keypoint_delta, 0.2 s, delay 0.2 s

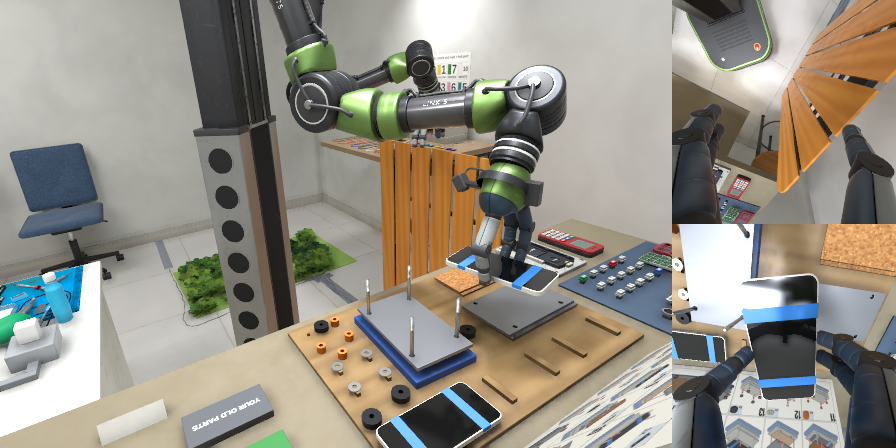R 224 288 520, 1 100 0, 73 -1 68, 65, tips 0 -41 145, 12 41 146, -12 41 146. L 269 219 1207, 1 100 0, 58 0 82, 126, tips 0 75 145, 12 -74 147, -12 -74 147. Base. Camera 429, -2 37 93, 100 7 0

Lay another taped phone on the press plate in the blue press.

R401502509498499525497500476t500510499i500491499m500491499 L500500500 B500500500
